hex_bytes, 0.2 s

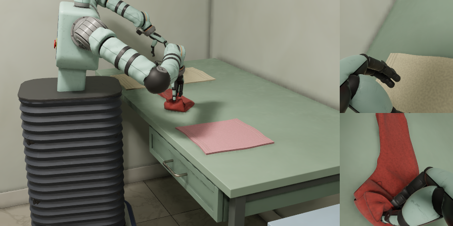R 23 591 1858, -12 96 -27, 40 30 87, 0, tips 12 28 106, 14 41 105, 4 41 106. L -49 512 2340, 0 100 0, -100 0 9, 54, tips 13 -6 104, 18 -73 105, 3 -73 105. Base. Camera 1445, 0 33 94, 100 0 0

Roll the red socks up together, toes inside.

7FC8827F09D27FA805FFC8008008008008008008008008007FC801801800800800540800800800800800800800800800800800800
